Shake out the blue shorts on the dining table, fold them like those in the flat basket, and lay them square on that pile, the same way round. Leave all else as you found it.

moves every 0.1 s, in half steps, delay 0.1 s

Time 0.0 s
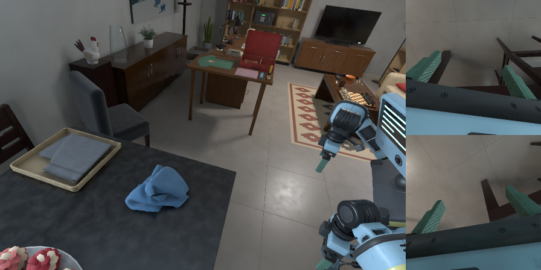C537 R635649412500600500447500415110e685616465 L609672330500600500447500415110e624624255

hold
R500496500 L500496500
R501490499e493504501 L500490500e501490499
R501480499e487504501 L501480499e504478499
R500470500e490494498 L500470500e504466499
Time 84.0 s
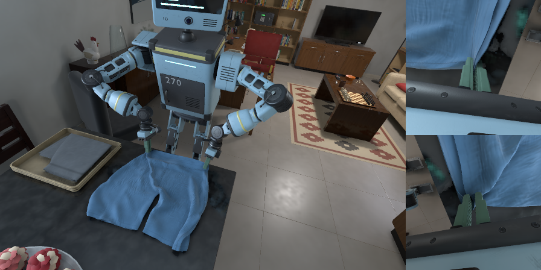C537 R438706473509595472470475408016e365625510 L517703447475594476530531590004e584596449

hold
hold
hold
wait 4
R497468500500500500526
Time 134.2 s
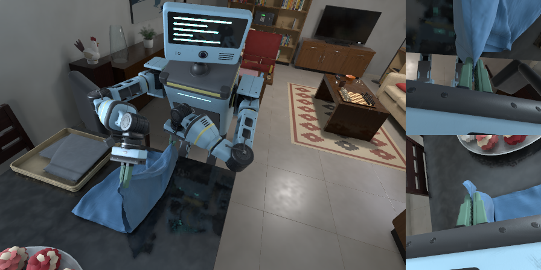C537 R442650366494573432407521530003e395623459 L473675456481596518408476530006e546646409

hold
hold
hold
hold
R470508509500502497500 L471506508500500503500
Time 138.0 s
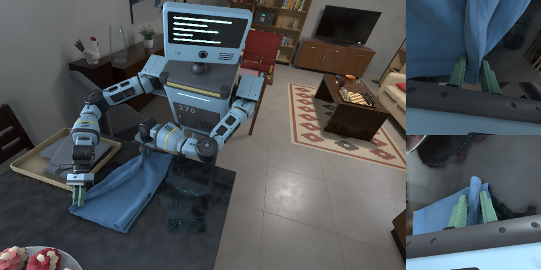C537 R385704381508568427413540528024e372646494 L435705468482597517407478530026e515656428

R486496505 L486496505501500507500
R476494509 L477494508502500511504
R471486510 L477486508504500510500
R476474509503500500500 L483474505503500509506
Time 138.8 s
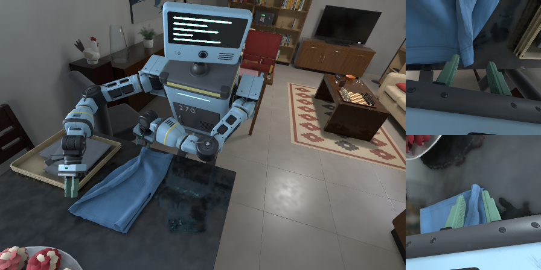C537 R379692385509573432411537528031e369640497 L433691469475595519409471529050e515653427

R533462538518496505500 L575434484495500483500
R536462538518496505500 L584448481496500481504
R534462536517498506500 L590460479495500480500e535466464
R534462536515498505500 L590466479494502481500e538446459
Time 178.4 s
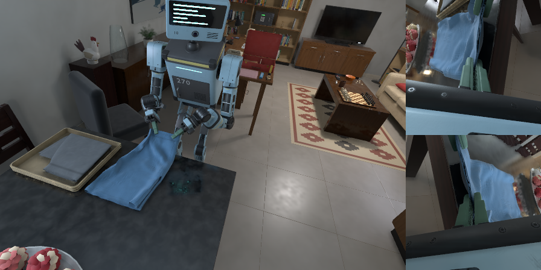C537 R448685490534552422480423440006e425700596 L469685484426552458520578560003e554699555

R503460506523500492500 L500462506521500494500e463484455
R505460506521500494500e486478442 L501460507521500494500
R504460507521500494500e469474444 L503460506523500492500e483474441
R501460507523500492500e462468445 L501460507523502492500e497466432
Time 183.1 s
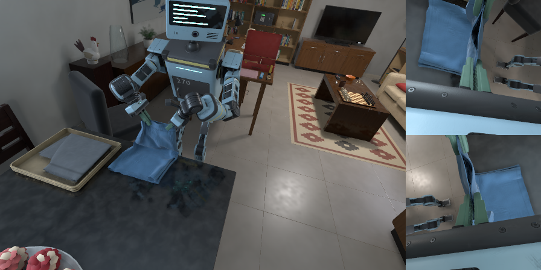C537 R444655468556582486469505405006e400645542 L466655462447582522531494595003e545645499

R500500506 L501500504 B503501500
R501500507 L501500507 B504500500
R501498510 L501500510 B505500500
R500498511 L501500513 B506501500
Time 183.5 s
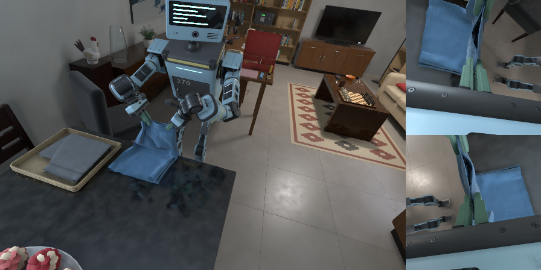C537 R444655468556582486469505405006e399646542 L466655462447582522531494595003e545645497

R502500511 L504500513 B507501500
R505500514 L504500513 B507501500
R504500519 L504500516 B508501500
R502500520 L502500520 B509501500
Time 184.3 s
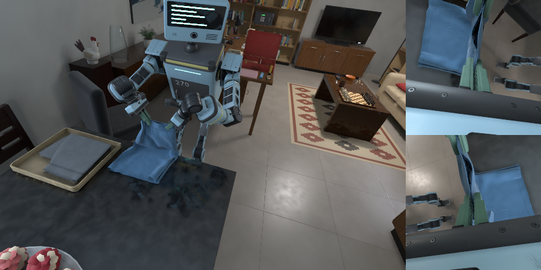C537 R444655468556582486469505405006e394650538 L466655463447582522531494595003e548649492

R505500526 L505500526 B513502500
R503500527 L506500527 B514502500
R505498528 L505500528 B514501500
R505498528 L505500528 B515501500
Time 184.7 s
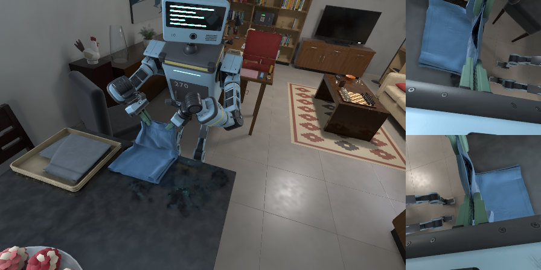C537 R444655468556582486469505405006e391653535 L466655463447582522531494595003e549652487

R505500531 L505500531 B516502500
R505500531 L505500531 B516502500
R507500531 L507500531 B516502500
R506500533 L506500533e505516509 B516502500
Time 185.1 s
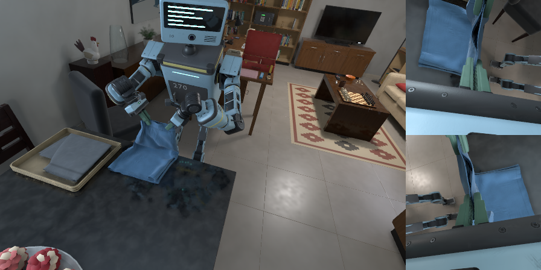C537 R444655468556582486469505405006e388656531 L466655463447582522531494595003e550655481

R506500533e497518514 L505500534 B516502500
R506500533e498518513 L505500534 B516502500
R506498533 L506500533 B517502500
R506498533 L506498533 B517502500
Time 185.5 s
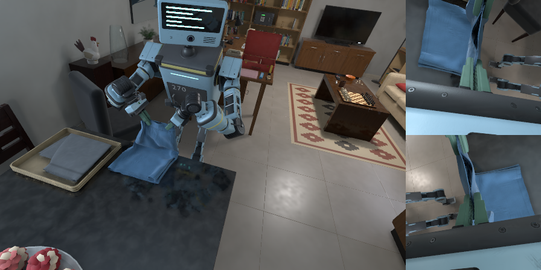C537 R444655469556582486469505405006e385660527 L466655463447582522531494595003e551658476

R506500533 L506500533 B517502500
R505500534 L506500533 B517502500
R505500534 L506500533 B516502500
R506500533 L506500533 B516502500
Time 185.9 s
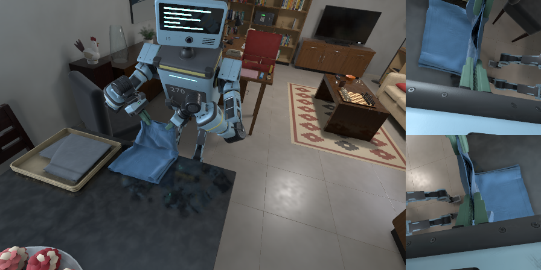C537 R444655469556582486469505405006e382662522 L466655463447582522531494595003e551660469

R506498533 L506500533 B516502500
R506498530 L505500531 B516502500
R505500528 L505500531 B515502499
R505500528 L506500530 B515502499
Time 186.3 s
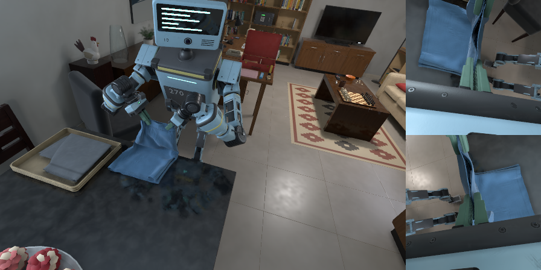C537 R444655469556582486469505405006e380664518 L466655463447582522531494595003e551662464

R505498528 L505500528 B514502500
R505498528 L503500527 B514502501
R503500527e501512510 L505500526 B513502500
R503500524 L505500526 B512501500
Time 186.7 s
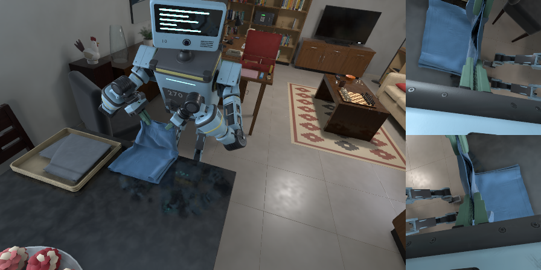C537 R444655469556582486469505405006e377666514 L466655463447582522531494595003e551663458

R505500523 L503500524e496508504 B512501500
R505500523 L504500521e496508504 B511501500
R504500519 L504500519e498506504 B510502500
R504498519 L504498519 B509501500
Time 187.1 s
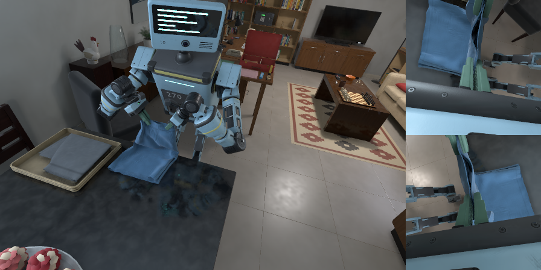C537 R444655469556582487469505405006e376668510 L466655463447582522531494595003e550665454

R504498519500502500500 L504500519 B508501500
R501500516 L502500517 B507501500
R502500511 L501500513 B507501500
R504498510 L501500510 B506501500
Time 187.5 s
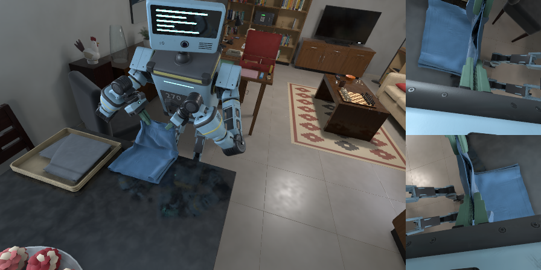C537 R444655469556582486469505405006e375668508 L466655463447581522531494595003e549666451

R503500509 L501500510 B505501500
R500500508 B503500500
R500498506 L501500504 B502500500
R500498503 L501500504
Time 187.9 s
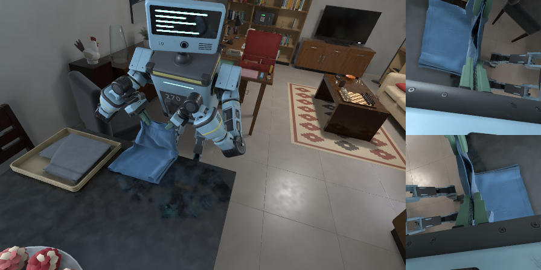C537 R444655468556582486469505405006e374668507 L466655463447581523531494595003e549666449

R501500501
L500500500
hold
hold
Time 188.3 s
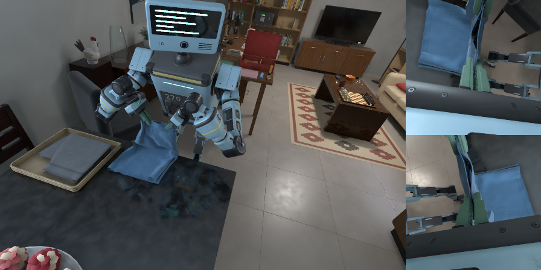C537 R444655469556582486469505405006e374669506 L466655463447581523531494595003e549666449

hold
R496512487e487494507 L496512487e514494498
R494524476501500499500e474486513 L494522476501500499500e526488495
R491528470504500499500e471484513 L494526470e521494499
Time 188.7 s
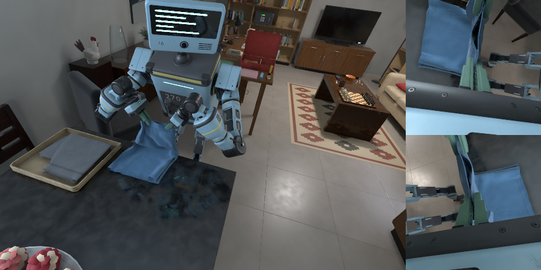C537 R444656468556582486469505405006e373668507 L465656462447582523531494595003e550665448

R491526470e476484509 L494528470503500500500e511504503
R491526470501500499500e487494507 L492528471503500500500
R492526471501500499500 L492526471503500500500
R492526471503500497500 L492526471501500499500
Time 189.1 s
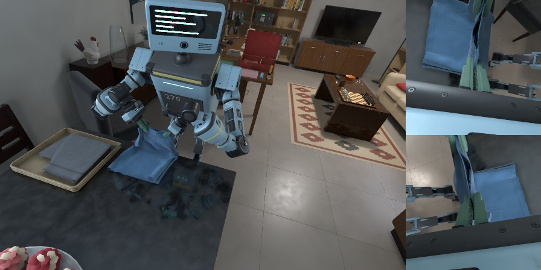C537 R442662461556582488469507405006e369665509 L464662456447581524531492595003e553665449

R492526471 L492528471
R491528470503500500500 L491528470501498499500
R492528471503500500500 L492526471504498499500
R494526473504500499500 L494526473504500499500
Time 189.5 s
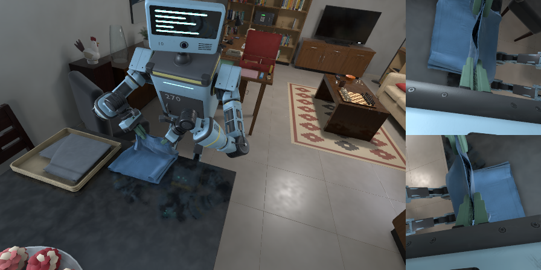C537 R440668455557582490469510405006e370667510 L462668449448582525531491595003e553667450

R494526473 L494526473
R492526471504500499500 L494528473503500500500
R494528473 L494528473504500499500
R494528473504500499500 L495526472504500499500
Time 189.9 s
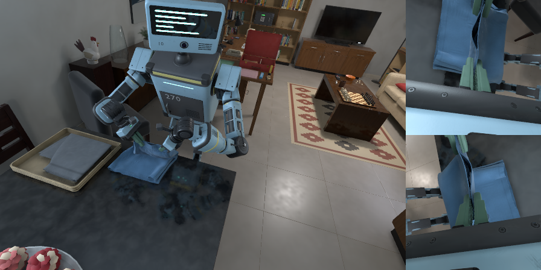C537 R439674448558581492469513406006e371668509 L461674443448581527531488594003e552668450

R494526473 L495526472
R495526472503502497500 L494526473503500497500
R494526473504502499500 L494526473504500499500
R494526473504500499500 L494526473504500499500
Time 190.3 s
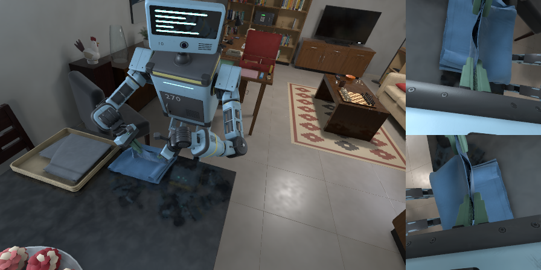C537 R437680442559581494469515406006e373668507 L459680437449581530531485594003e551668450

R495526474 L494528473
R495526474503500500500 L494528473501498499500
R494526473504500499500 L494526473504498499500
R495524472504500499500 L497524473504500499500
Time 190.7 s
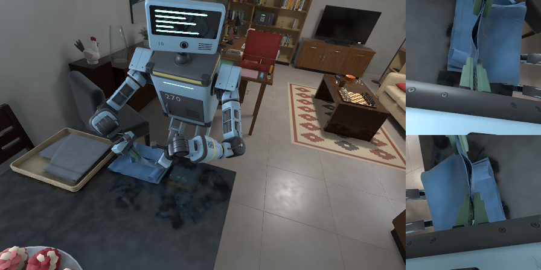C537 R436686436559581496470518406006e376668505 L458686431450581531530482594003e548668450

R497524473 L498522474
R497522476503500500500 L497522476503500500500
R497522476504500499500 L495522474504500499500
R497522476 L495522474
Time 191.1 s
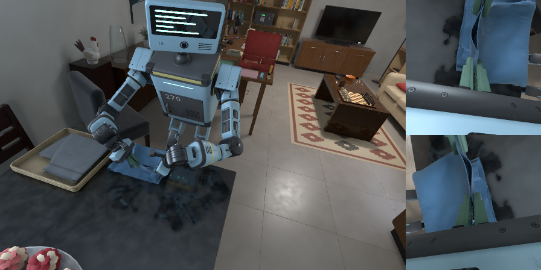C537 R435691430560580499470521407006e379667501 L457691425451580534530479593003e545667449

R497522476503500497500 L497524476501500499500
R497522476504500499500 L498524474504500499500
R498522474 L497522473
R498526474503502500500 L495524474504500499500
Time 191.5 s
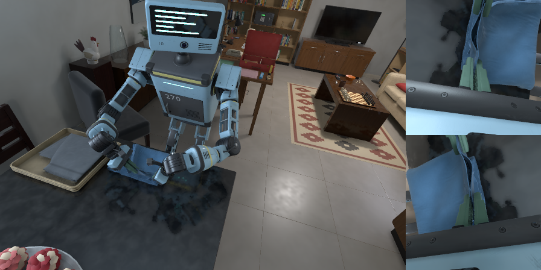C537 R434696425561579501470524408006e383666497 L456696419451580536530477592003e541666448

R495530474504502499500 L497528476
R495530474504500499500 L497530476504498499500
R498526477504500499500 L497528476
R500516486 L498516486501500499500
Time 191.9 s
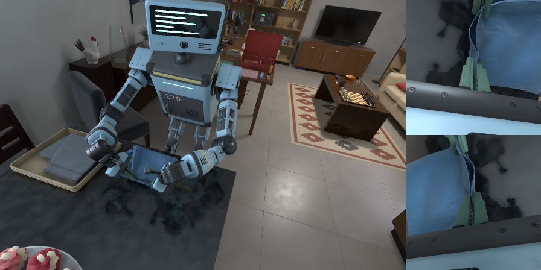C537 R433702419561579503470527408006e387664493 L455702414452579538530473592003e536664447

R500506494
L501504499
hold
hold
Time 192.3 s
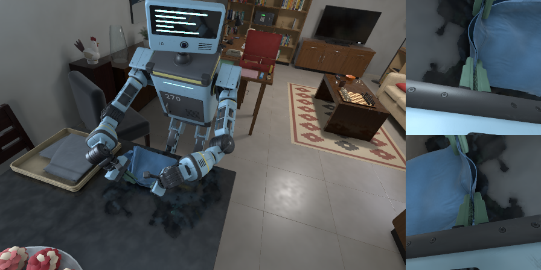C537 R433704417562579503470528409006e389663491 L455704412452579539530472591004e534663447

R499498499500498500514 L499502499500500500516
R497496497500498500538 L499500499499500499540
R497494494 L497494497
R499490493500500500535 L497490494500500500529
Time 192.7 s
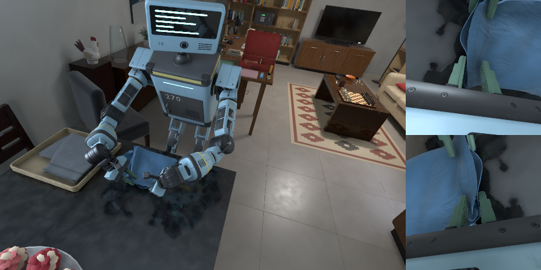C537 R433704417562579504471528409028e389662491 L455704411453579539530473591034e534663447

R499490490 L496490490
R496490484500500500510 L493490484500500500504
R494482479499500501500 L492484480497500500500
R492472477496500501504 L494472476496500501504
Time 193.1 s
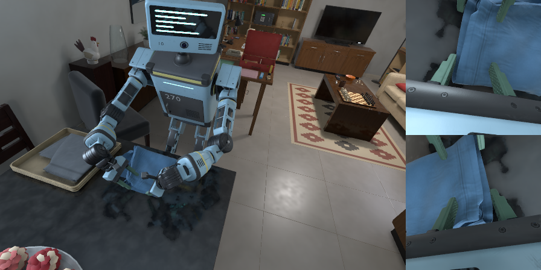C537 R432701414561579504471528409060e391660489 L454701409453579539530473591060e531660445

R494454481491500503500 L495454480491500503500
R496438493489500505540 L499438490489500502506
R498434516490500510540e471500516 L525442509484500501500e550508500
R503440541494500514532e467508523 L552454526483500499500e576524508
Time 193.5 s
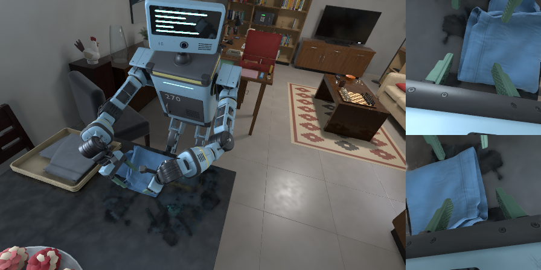C537 R431690411559581499470520407085e389656487 L453690405451581533530480593070e531656443

R504444551497498517500e465504522 L567462533482500498500
R503444552498498518500 L567462536482502498500
R503444552498498518500 L565462537483502497500
R504442551497498517500e469476507 L564462536484500498500
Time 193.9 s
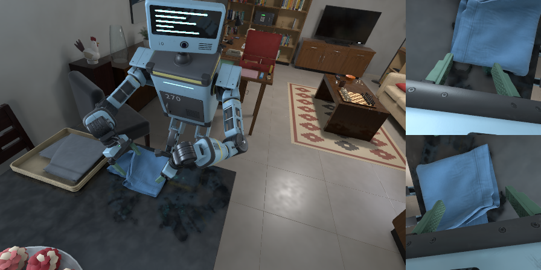C537 R432677422548588496468513406110e381656491 L467682413453585521530493595070e549660445

R504442551497498517500e460456504 L565462535483500499500
R504442551498498518500e458442501 L565462535482502498500
R504442551498498518500e460432499 L564462536483502497500
R504442551497498517500e465426500 L563462535483502497500
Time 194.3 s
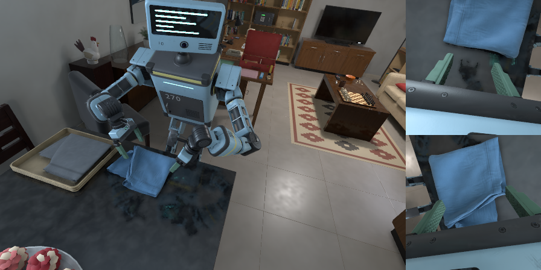C537 R433665434535593494468506405110e373648493 L482673421454588509531506595070e566660449

R504440551497498517500e470422500 L563462535483500497500
R504444548497498517500e477424499 L558464533484500498500
R502468528e489452500 L536478521492502500500
R500490508500500503500
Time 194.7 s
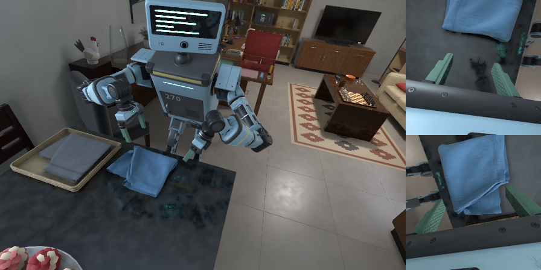C537 R434653445523597491469499405110e366631493 L495665428455589498531517593070e580656453

hold
hold
hold
hold
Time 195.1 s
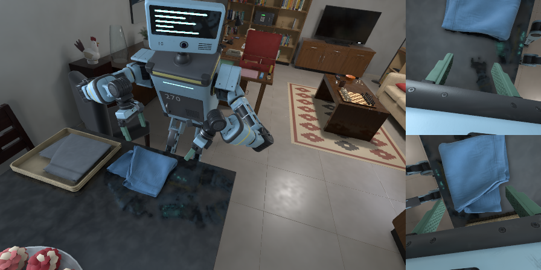C537 R433653445523597492468499405110e366629493 L495665428455589499532517593070e582655454

R503500500
R503498500 L500498500
R501498501
hold
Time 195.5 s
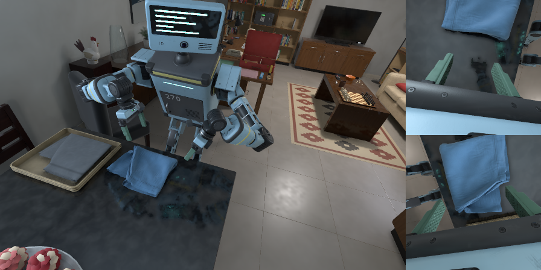C537 R434652445523597492469499405110e366629493 L495665428455589499532517593070e581655454

hold
hold
R506538495504500507470
R510574488507500513500
R513588485505500514500
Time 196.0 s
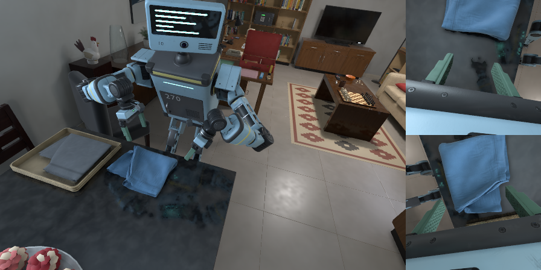C537 R434655445521598493468500405106e367630492 L495665429455589499532517593070e581655454

R513584485504500516500
R513584488504500516500
R513584488505500514500
R513584488505502514500
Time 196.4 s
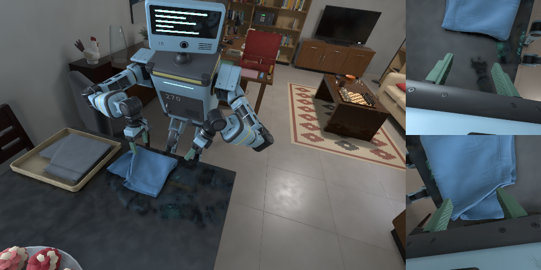C537 R437674442510599497469500405080e373637489 L495665428455589499532517593070e581655454

R513584488505502514500
R509586492503500509500
R501582499
R499552501
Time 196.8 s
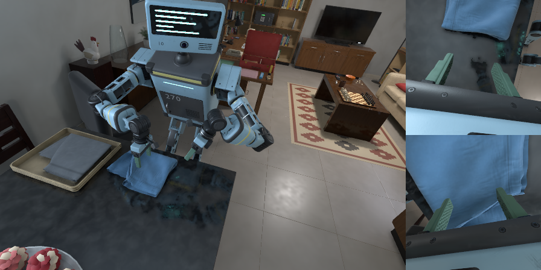C537 R440693439500600501468501405080e380643486 L495665428455589499532517593070e581655454

hold
hold
hold
R500502500
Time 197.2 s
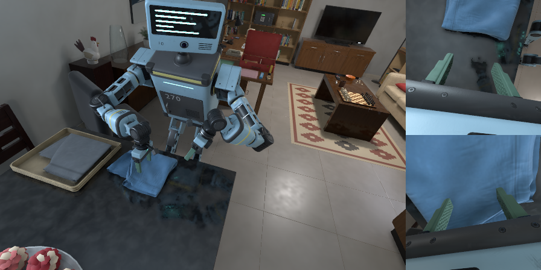C537 R440700439500600500468501405080e380646487 L495665429455589499532517593070e581655454

R499506499
R500510500
R500510500
R501510499
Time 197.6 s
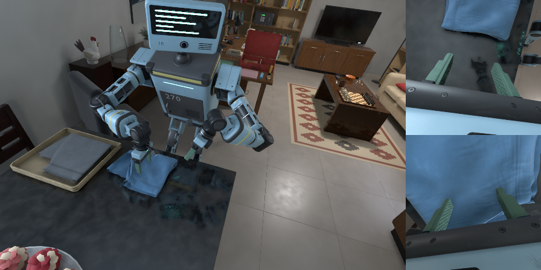C537 R439701439500600501468501405080e380647488 L495665428455589499532517593070e581655454

R501510499499500501500
R500510500
R500510500
R499510499
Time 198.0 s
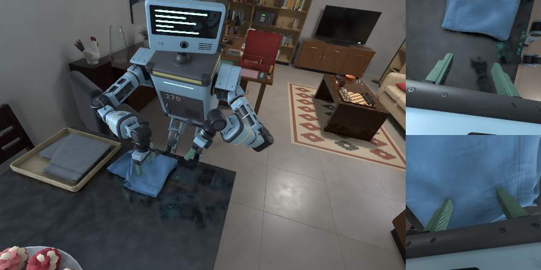C537 R440704439500600500468500405080e381648488 L495665428455589499532517593070e581655454

R500510500
R500510500
R500512500
R500512500
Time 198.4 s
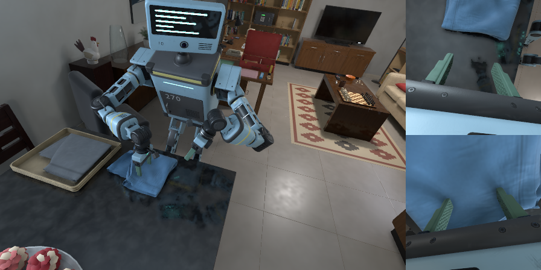C537 R439706439500600500468500405080e381649488 L495665428455589499532517593070e582655454

R500510500
R500510500
R500512500
R500498500
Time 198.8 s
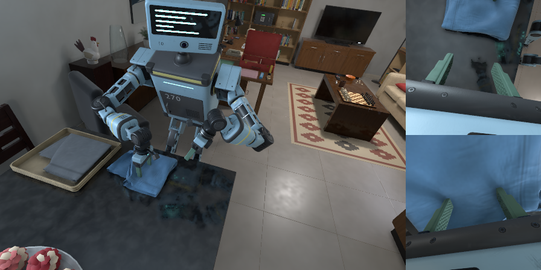C537 R439708439500600500468500405080e381650488 L495665429455589499532517593070e581655454

hold
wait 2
R500502500
hold
hold
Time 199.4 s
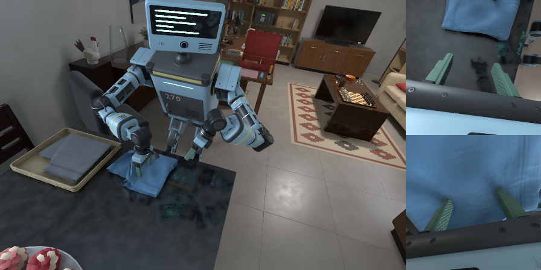C537 R439707439500600500468500405080e381650488 L495665429455589499532517593070e582655454

hold
R501502501
R504502510
R506502519500498500500
R508504523
R508504523
